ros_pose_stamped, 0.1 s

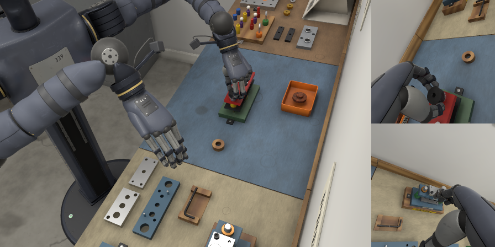R 573 37 312, 0 0 -100, 100 0 0, 96, tips 15 -12 123, 21 106 124, 4 106 125, -13 107 122, -28 104 102. L 442 413 113, 1 0 -100, -94 35 -1, 30, tips 17 -24 124, 24 -69 125, 6 -69 125, -10 -43 56, -22 -42 51. Camera 1002 -218 915, -54 40 -74, 68 73 -10
right_pose: {position: {x: 0.5733, y: 0.0369, z: 0.3122}, orientation: {x: -0.707, y: -0.707, z: 0.000, w: 0.000}}
right_gripper: {position: 0.0960}
right_thumb: {thumb_x: 0.0149, thumb_y: -0.0120, thumb_z: 0.1231}
right_index: {index_x: 0.0211, index_y: 0.1056, index_z: 0.1242}
right_middle: {middle_x: 0.0039, middle_y: 0.1063, middle_z: 0.1253}
right_ring: {ring_x: -0.0126, ring_y: 0.1067, ring_z: 0.1216}
right_little: {little_x: -0.0282, little_y: 0.1043, little_z: 0.1022}
left_pose: {position: {x: 0.4418, y: 0.4133, z: 0.1132}, orientation: {x: -0.572, y: 0.820, z: -0.002, w: 0.002}}
left_gripper: {position: 0.0301}
left_thumb: {thumb_x: 0.0167, thumb_y: -0.0237, thumb_z: 0.1243}
left_index: {index_x: 0.0235, index_y: -0.0688, index_z: 0.1249}
left_middle: {middle_x: 0.0062, middle_y: -0.0688, middle_z: 0.1255}
left_ring: {ring_x: -0.0105, ring_y: -0.0433, ring_z: 0.0557}
left_little: {little_x: -0.0221, little_y: -0.0422, little_z: 0.0510}

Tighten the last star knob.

right_pose: {position: {x: 0.5731, y: 0.0368, z: 0.3123}, orientation: {x: -0.707, y: -0.707, z: 0.000, w: 0.000}}
left_pose: {position: {x: 0.4421, y: 0.4122, z: 0.1141}, orientation: {x: -0.570, y: 0.822, z: -0.002, w: 0.003}}
left_gripper: {position: 0.0152}
left_thumb: {thumb_x: 0.0117, thumb_y: -0.0428, thumb_z: 0.1193}
left_index: {index_x: 0.0228, index_y: -0.0620, index_z: 0.1232}
left_middle: {middle_x: 0.0063, middle_y: -0.0589, middle_z: 0.1216}
left_ring: {ring_x: -0.0106, ring_y: -0.0436, ring_z: 0.0554}
left_little: {little_x: -0.0214, little_y: -0.0413, little_z: 0.0511}
